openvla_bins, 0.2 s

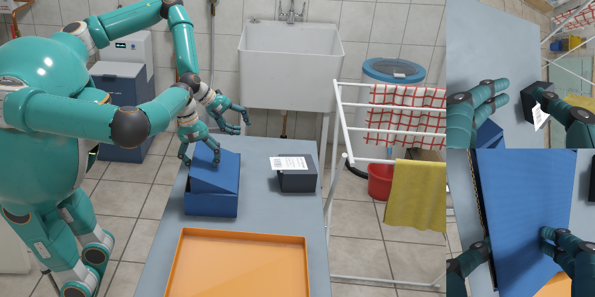R -59 45 1459, 27 83 48, 96 -20 -19, 57, tips 0 -41 145, 12 33 146, -12 33 146. L 63 -78 1624, 72 55 43, 69 -49 -53, 30, tips 0 24 146, 12 -23 147, -12 -23 146. Base. Camera 902, 2 -86 -51

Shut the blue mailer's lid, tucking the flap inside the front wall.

126 128 129 128 122 137 112 128 124 128 128 131 128 128 131 128 128 128 128 128 128 128 60 128 128 128 128 128 128 128 128 128 128 128 128
